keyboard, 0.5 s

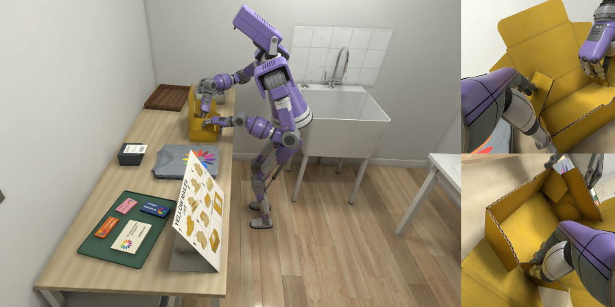R -164 946 1668, -33 93 15, 2 17 -98, 0, tips 16 37 125, 22 51 126, 4 50 125, -13 47 121. L -86 902 1457, -41 87 28, 88 46 -14, 96, tips 14 11 123, 21 -105 125, 4 -105 125, -13 -103 122. Base. Camera 1796, 2 60 80, 100 -3 0

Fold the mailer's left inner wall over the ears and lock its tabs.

R> w1 L> a11 f4 w11 k6 q3 l4 x25 thumb 0 -13 3 index 0 8 2 middle 0 6 0 ring 0 4 0
